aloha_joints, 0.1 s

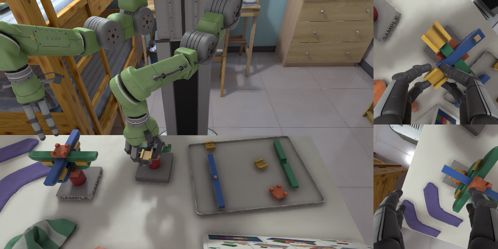R joints 35 -7 87 33 118 150 60, 448 -456 226, 0 1 -100, 92 39 0, 126, tips 18 -74 147, 18 74 147, -18 74 147, -18 -74 147. L joints -37 45 11 46 135 128 116, 548 -154 141, -1 0 -100, -57 82 1, 16, tips 19 16 146, 18 -16 146, -18 -16 146, -18 17 146. Torso joints 723. Base. Camera 1000 -44 688, -73 3 -69, 6 100 -3
[-0.640, 0.787, 0.189, 0.803, 2.351, 2.236, 2.023, 0.13, 0.019, 0.016, 0.146, 0.018, -0.016, 0.146, -0.018, -0.016, 0.146, -0.018, 0.017, 0.146, 0.614, -0.116, 1.523, 0.574, 2.067, 2.618, 1.054, 1.00, 0.018, -0.074, 0.147, 0.018, 0.074, 0.147, -0.018, 0.074, 0.147, -0.018, -0.074, 0.147, 0.723, 0.000, 0.000, 0.000]

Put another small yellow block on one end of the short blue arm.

[-0.639, 0.786, 0.188, 0.804, 2.352, 2.234, 2.023, 0.26, 0.019, 0.025, 0.146, 0.018, -0.024, 0.146, -0.018, -0.025, 0.146, -0.018, 0.024, 0.146, 0.614, -0.116, 1.524, 0.574, 2.067, 2.618, 1.054, 1.00, 0.018, -0.074, 0.147, 0.018, 0.074, 0.147, -0.018, 0.074, 0.147, -0.018, -0.074, 0.147, 0.723, 0.000, 0.000, 0.000]
